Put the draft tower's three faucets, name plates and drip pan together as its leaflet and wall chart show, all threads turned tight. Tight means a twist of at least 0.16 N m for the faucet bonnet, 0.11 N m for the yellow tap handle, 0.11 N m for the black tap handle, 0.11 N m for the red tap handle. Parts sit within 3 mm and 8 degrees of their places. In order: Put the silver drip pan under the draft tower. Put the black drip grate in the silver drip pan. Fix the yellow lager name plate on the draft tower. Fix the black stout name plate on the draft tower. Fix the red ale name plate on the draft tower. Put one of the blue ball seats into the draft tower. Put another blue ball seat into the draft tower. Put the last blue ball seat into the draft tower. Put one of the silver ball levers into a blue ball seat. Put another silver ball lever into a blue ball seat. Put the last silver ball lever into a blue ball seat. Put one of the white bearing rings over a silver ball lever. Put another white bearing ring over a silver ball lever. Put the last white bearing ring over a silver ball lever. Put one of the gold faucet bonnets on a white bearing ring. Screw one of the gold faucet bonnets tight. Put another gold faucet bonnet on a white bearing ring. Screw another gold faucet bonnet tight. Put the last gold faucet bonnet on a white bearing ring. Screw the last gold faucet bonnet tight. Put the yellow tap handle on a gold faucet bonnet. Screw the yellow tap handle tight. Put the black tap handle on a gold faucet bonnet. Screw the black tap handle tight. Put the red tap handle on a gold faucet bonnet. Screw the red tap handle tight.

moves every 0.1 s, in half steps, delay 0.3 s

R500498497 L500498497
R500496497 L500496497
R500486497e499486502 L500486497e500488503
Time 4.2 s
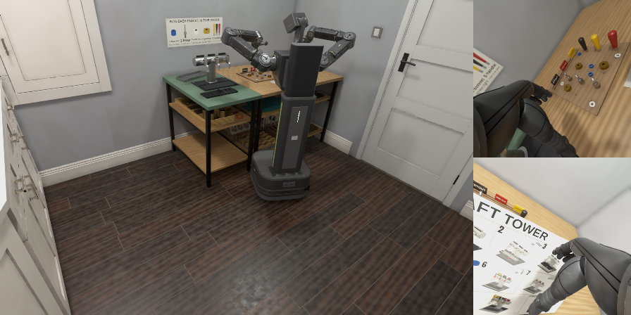C533 R652624858500600500482500598081t513490603i518589604m503590605r489590602l476588586e718585790 L549635832500600500518500402081t513510603i518411604m503410605r489410602l476412586e497584758

R501472498e499472502 L501472498e500472503
R501456498e499456502 L501456498e500456503
R501444498e499448502 L500444497e502448501
R500434497e497444500 L500434497e501444498
R500436497e497446500 L500436497e501446498
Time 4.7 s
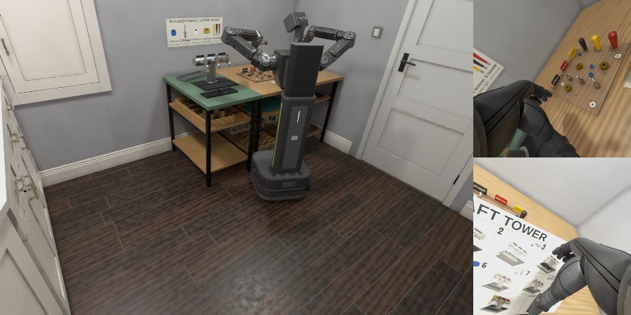C533 R652622858500600500482500598081t513490603i518589604m503590605r489590602l476588586e718584790 L549633832500600500518500402081t513510603i518411604m503410605r489410602l476412586e497582758

R500444497e499448502 L501444498e502450501
R500448497e499450502 L501448498e500450503
R500448497e499448502 L501448498e500450503
R500446497e499448502 L500448497e502448501
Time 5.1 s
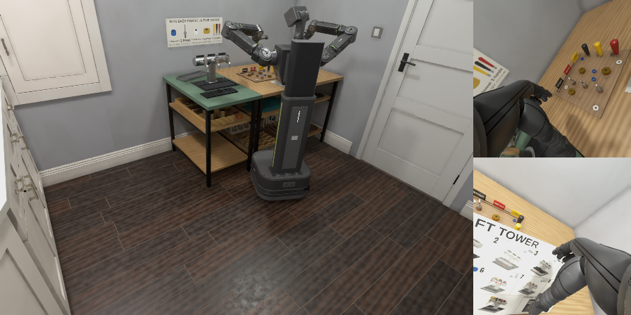C533 R652612858500600500482500598081t513490603i518589604m503590605r489590602l476588586e718575790 L549623832500600500518500402081t513510603i518411604m503410605r489410602l476412586e497573758

R500448497e499448502 L500450497e500450503
R500446497e499448502 L500448497e500448503
R501448498e499448502 L500448497e500448503
R501448498e499448502 L500446497e500448503
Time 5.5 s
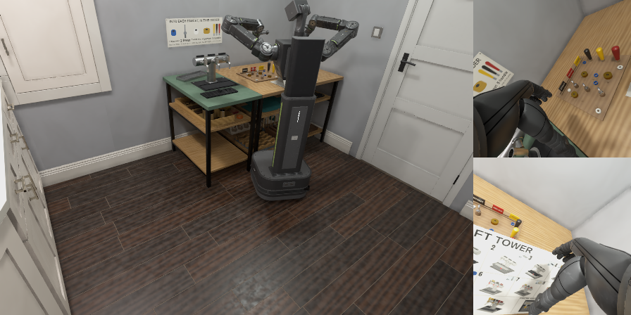C533 R652603858500600500482500598081t513490603i518589604m503590605r489590602l476588586e718566790 L549614832500600500518500402081t513510603i518411604m503410605r489410602l476412586e497564758

R501448498e499446502 L500446497e500448503
R500446497e498446503 L501446498e500446503
R500448497e499446502 L501450498e500446503
R500458497e500452503 L500460497e500450503
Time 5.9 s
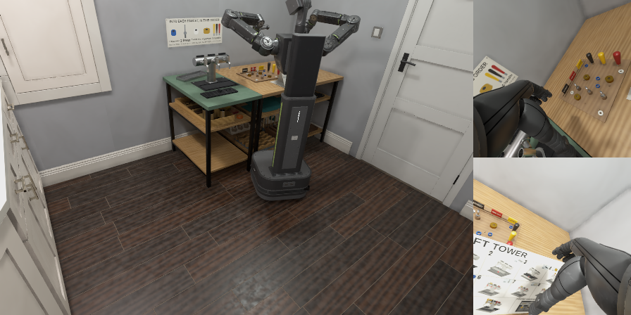C533 R652593858500600500482500598081t513490603i518589604m503590605r489590602l476588586e718555790 L549604832500600500518500402081t513510603i518411604m503410605r489410602l476412586e497553758

R500474497e500468503 L500474497
hold
hold
hold
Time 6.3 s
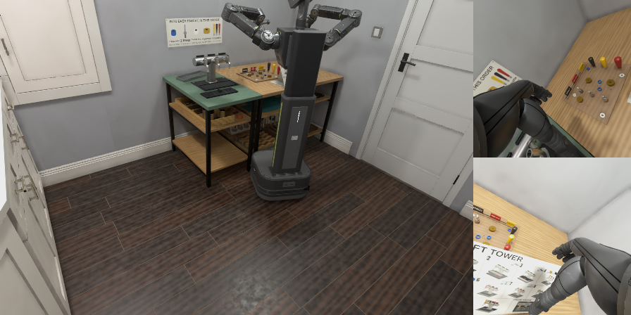C533 R652586858500600500482500598081t513490603i518589604m503590605r489590602l476588586e718548790 L549597832500600500518500402081t513510603i518411604m503410605r489410602l476412586e497547758

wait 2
R497500498501498498500 L500498497
R492502501503496500500
R485506504504492498500e492508514
R477508505505488496500e492516521
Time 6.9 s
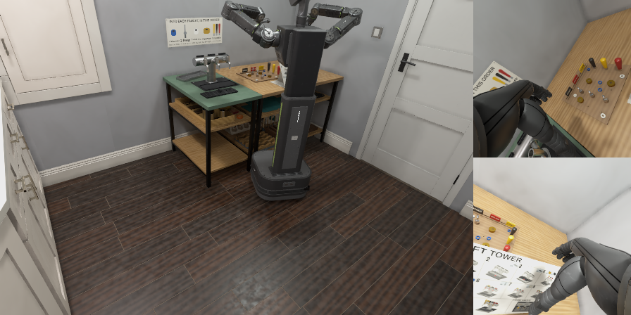C533 R652584858500600500482500598081t513490603i518589604m503590605r489590602l476588586e718546790 L549596832500600500518500402081t513510603i518411604m503410605r489410602l476412586e497544758

R468512507508482496500e488520528
R461516509510478497500e488526531
R454520509511476498500e486530534
R449522510511474498500e485540538
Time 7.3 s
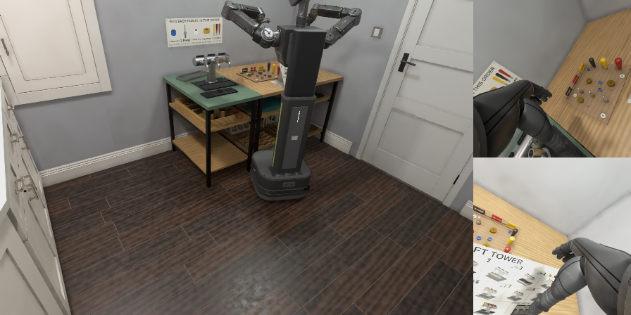C533 R650586859501600502478499598081t513490603i518589604m503590605r489590602l476588586e717547792 L549596832500600500518500402081t513510603i518411604m503410605r489410602l476412586e497545758

R443526511513472499500e484546540
R440528512516468499500e483554542
R436528511518468503500e483564542
R434528510521466505500e485574538
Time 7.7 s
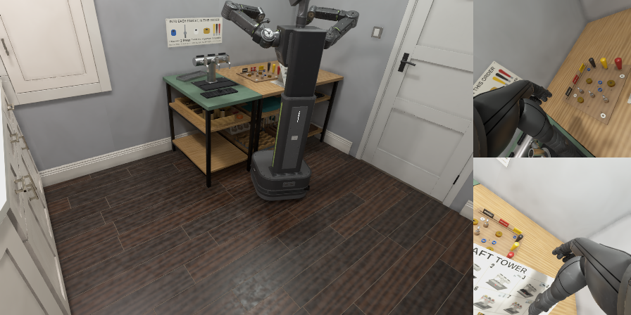C533 R641589861503600508464493593081t513490603i518589604m503590605r489590602l476588586e714554799 L549596832500600500518500402081t513510603i518411604m503410605r489410602l476412586e497545758

R437528509521468508500e485584536
R441526510523470509500e485596531
R449526513524474512500e487604525
R458526514527478514500e488608514
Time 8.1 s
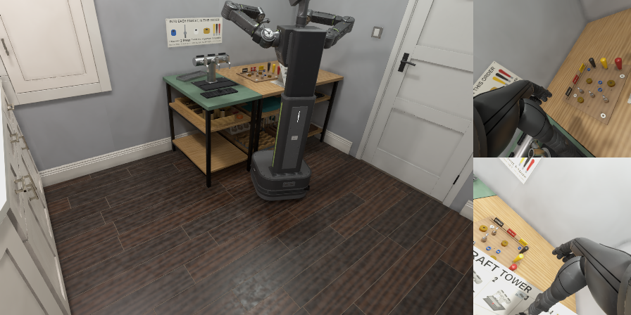C533 R632594864500598517449485585081t513490603i518589604m503590605r489590602l476588586e712562804 L549596832500600500518500402081t513510603i518411604m503410605r489410602l476412586e497544758

R473526518528482515500e490616503
R489526522530490516500e494622491
R509528526528496515500e495626479
R531532532530504514500e497626466
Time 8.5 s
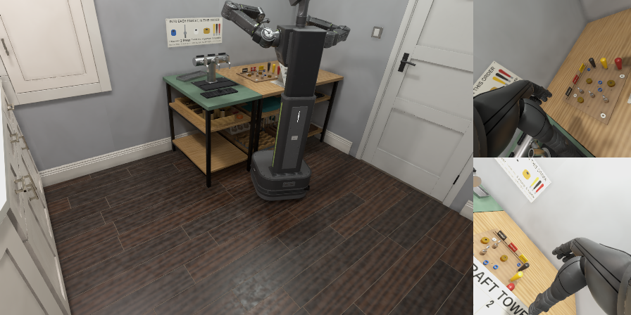C533 R622598866491595530437471572081t513490603i518589604m503590605r489590602l476588586e710578809 L549596832500600500518500402081t513510603i518411604m503410605r489410602l476412586e497544758

R556540535530512509500e500624451
R582548536530520506500e503622436
R609558533527528500500e507616421
R634566529525534493500e509608408
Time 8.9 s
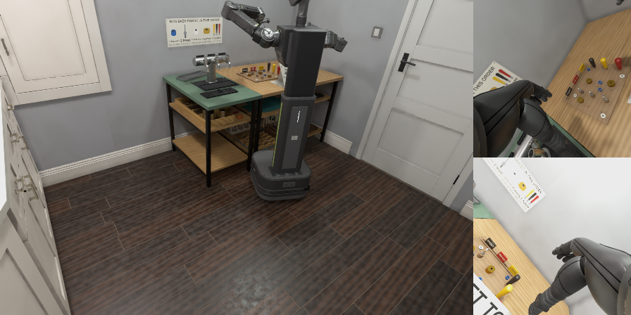C533 R623603872481587546438453563081t513490603i518589604m503590605r489590602l476588586e709604804 L549595832500600500518500402081t513510603i518411604m503410605r489410602l476412586e497544758

R658574519523540485500e511596398
R677580506520544475500e514584387
R695586488516548467500e515572378
R710584470512548459500e514558373
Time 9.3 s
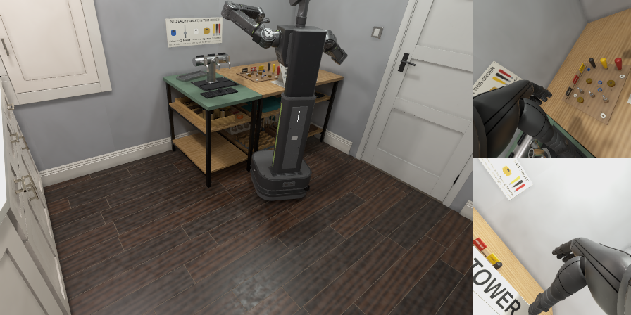C533 R638611878487579560447443563081t513490603i518589604m503590605r489590602l476588586e711618794 L549595832500600500518500402081t513510603i518411604m503410605r489410602l476412586e497544758

R718580451508550454500e516542370
R721572434504548446500e516528370
R718558417500546441500e515512371
R711544402495544438500e515500376
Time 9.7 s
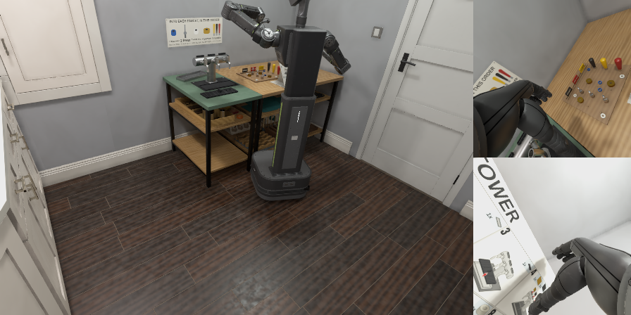C533 R675626877519571568455445571081t513490603i518589604m503590605r490590602l476588586e715632768 L549595832500600500518500402081t513510603i518411604m503410605r489410602l476412586e497544758

R700526391492542435500
R686510387489538436500
R667498385486534436500
R649488387486530441500e510464406
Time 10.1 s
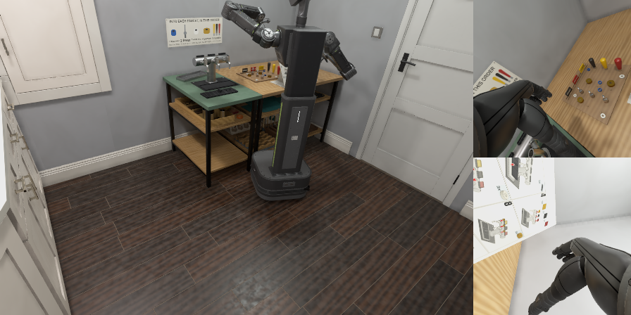C533 R709635866552560560458457580081t513490603i518589604m503590605r490590602l476588586e718633751 L549595832500600500518500402081t513510603i518411604m503410605r489410602l476412586e497544758

R628480392485526445500e509460415
R611472399484522450500e509458425
R594468412486518454500e505460437
R579464423487516459500e504462446
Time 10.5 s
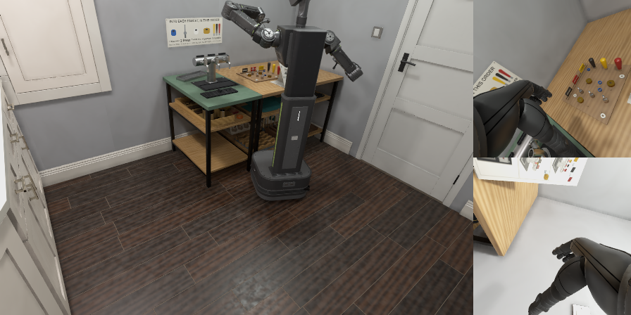C533 R740636846581539544463477590081t513490603i518589604m503590605r490590602l476588586e720628732 L549595832500600500518500402081t513510603i518411604m503410605r489410602l476412586e497544758

R562466436488514465500e503466458
R548470446489510470500e501472464
R536474459492508477500e501478474
R524480470494506484500e501484481
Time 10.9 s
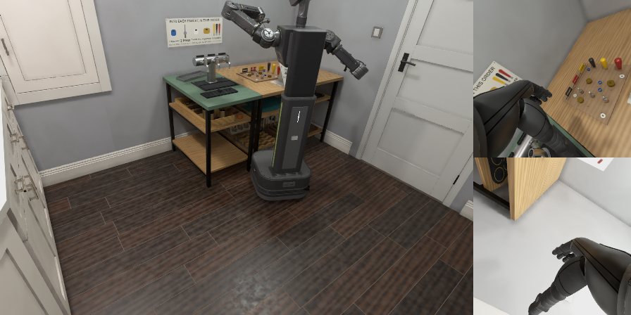C533 R758630831593518532468494595081t513490603i518589604m503590605r489590602l476588586e721621720 L549595832500600500518500402081t513510603i518411604m503410605r489410602l476412586e497544758

R513486482497504490500
R506492492499502494500
R501496496
hold
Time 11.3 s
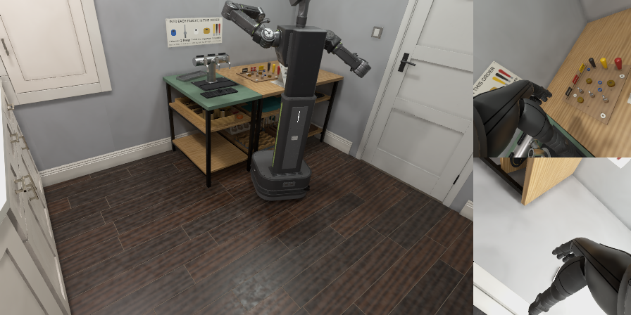C533 R765625823596506527473504596081t513490603i518589604m503590605r490590602l476588586e722616715 L549595832500600500518500402081t513510603i518411604m503410605r489410602l476412586e497544758

hold
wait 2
R498498496
hold
hold
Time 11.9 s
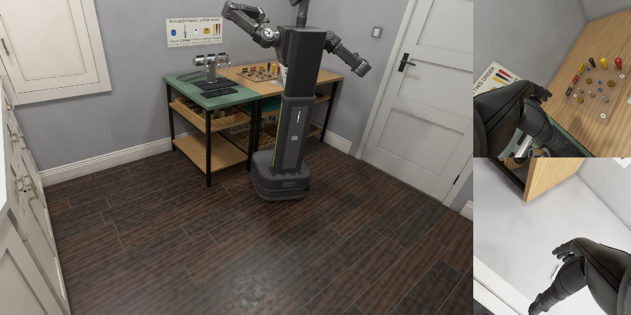C533 R766624822597503526474505596081t513490603i518589604m503590605r490590602l476588586e722616714 L549595832500600500518500402081t513510603i518411604m503410605r489410602l476412586e497544758

hold
R501504496499500502500
R500540490496500509500
R496612475488502528500
R477710452479502551500
R439804423470504577500e440558477
R378868392465506598500e420572475
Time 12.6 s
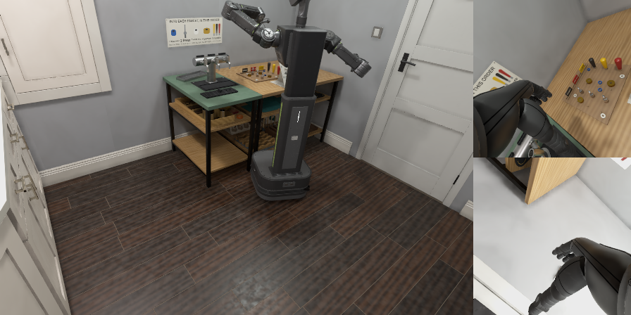C533 R766628821596507526474506596081t513490603i518589604m503590605r489590602l476588586e721616714 L549595832500600500518500402081t513510603i518411604m503410605r489410602l476412586e497544758

R302894365462508613500e406576477
R230872348464508617500e399570483
R185818346468508615500e400562488
R180744357473508601500e410550495
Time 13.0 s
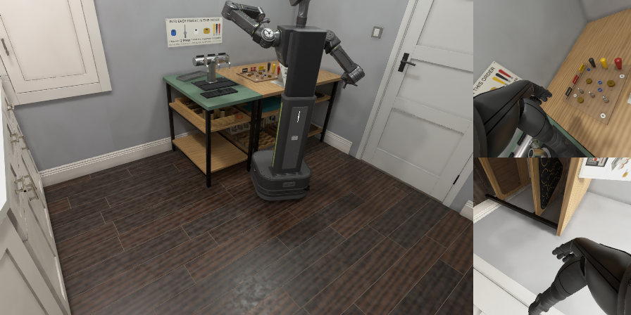C533 R754681808584551518473511596081t513490603i518589604m503590605r489590602l476588586e712626711 L549595832500600500518500402081t513510603i518411604m503410605r489410602l476412586e497544758

R219668382478506583500e431536500
R295600416484504557500e456522503
R384548452490502535500e482510504
R452518478
